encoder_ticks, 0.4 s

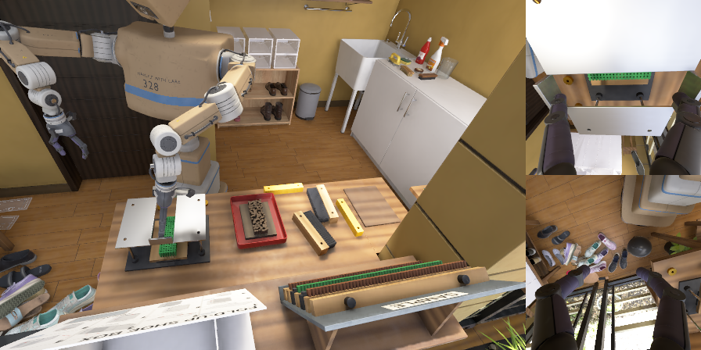R joints 111 46 -117 121 -72 5 69, 336 -306 985, 0 0 -100, -5 100 0, 69, tips 0 -43 146, 0 43 146. L joints 95 8 -115 56 -62 24 -17, 501 133 951, 1 -20 -98, 94 33 -6, 126, tips 0 91 134, 0 -80 145. Torso joints 573. Base. Camera 1018 504 1689, -73 -8 -68, -18 98 8
3307,2569,713,3422,1226,2109,2837,69,0,-43,146,0,43,146,3135,2135,739,2685,1344,2325,1857,126,0,91,134,0,-80,145,573,0,0,2048

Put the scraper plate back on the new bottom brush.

3307,2570,713,3422,1227,2109,2836,70,0,-44,146,0,43,146,3123,2129,735,2672,1354,2319,1854,126,0,107,122,0,-105,118,573,0,0,2048
